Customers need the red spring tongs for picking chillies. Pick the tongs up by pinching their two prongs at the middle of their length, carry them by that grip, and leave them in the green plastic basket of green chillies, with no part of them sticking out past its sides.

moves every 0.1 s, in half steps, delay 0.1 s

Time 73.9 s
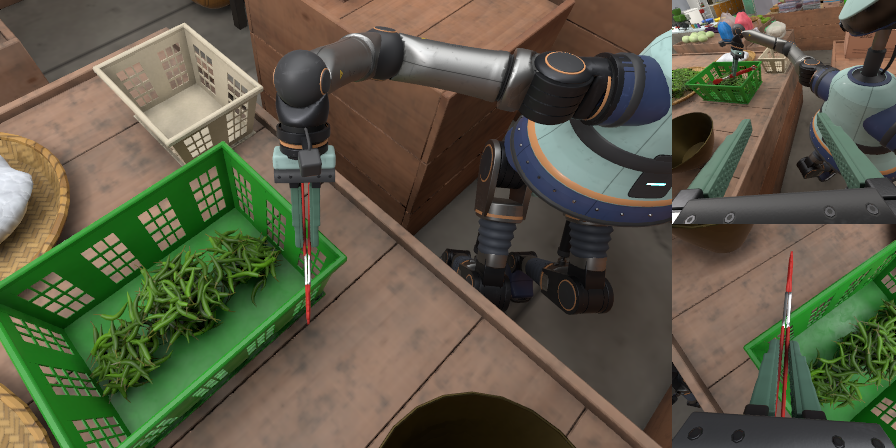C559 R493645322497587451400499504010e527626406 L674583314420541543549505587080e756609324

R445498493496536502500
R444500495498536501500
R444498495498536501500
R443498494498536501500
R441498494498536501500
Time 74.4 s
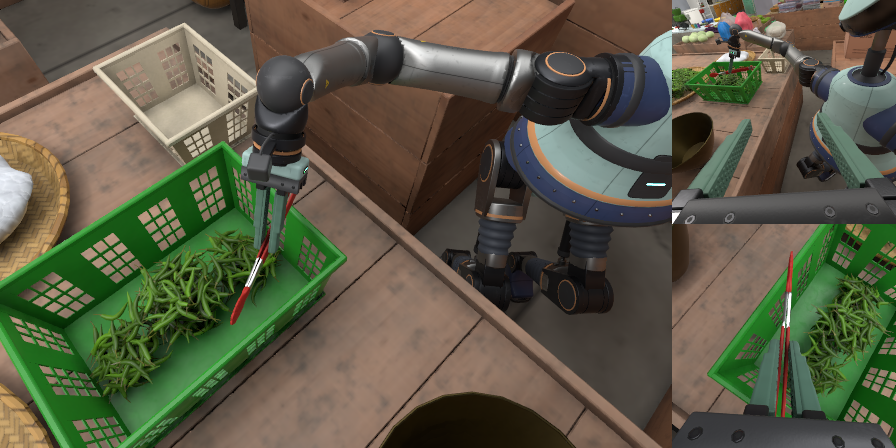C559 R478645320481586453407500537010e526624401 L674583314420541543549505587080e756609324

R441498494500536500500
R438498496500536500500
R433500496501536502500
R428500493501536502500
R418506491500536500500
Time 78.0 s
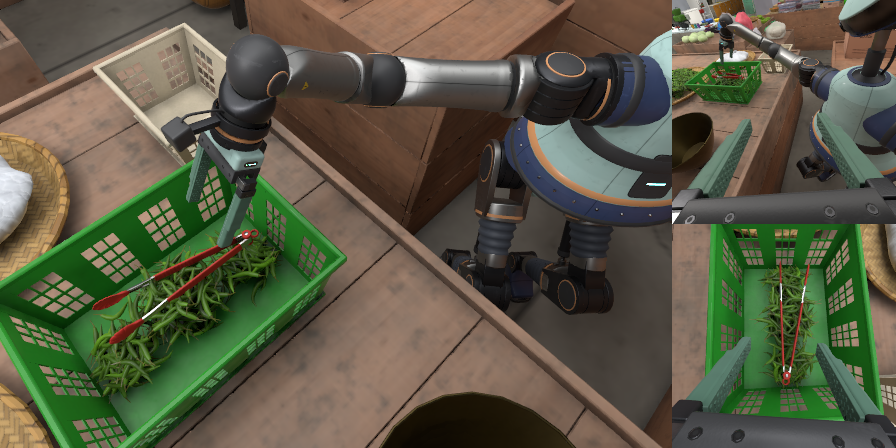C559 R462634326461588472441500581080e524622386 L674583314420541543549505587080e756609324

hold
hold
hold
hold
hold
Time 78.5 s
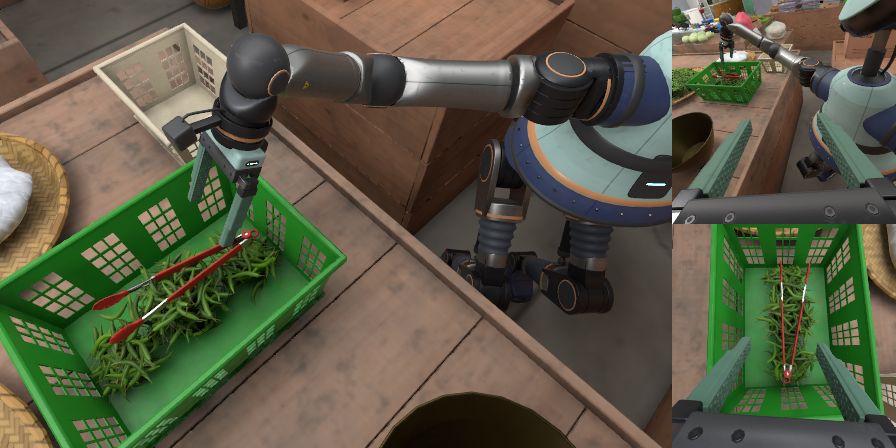C559 R462634326462588472441500581080e524622385 L674583314420541543549505587080e756609324

hold
hold
hold
hold
hold
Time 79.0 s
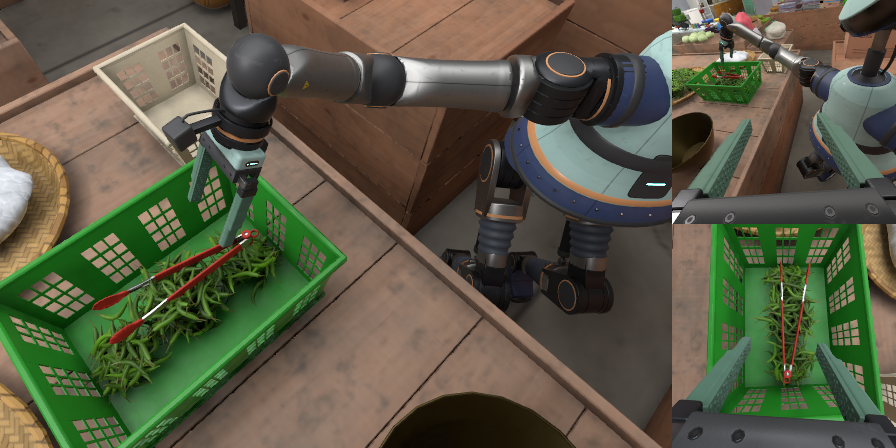C559 R462634326462588472441500581080e524622385 L674583314420541543549505587080e756609324

done
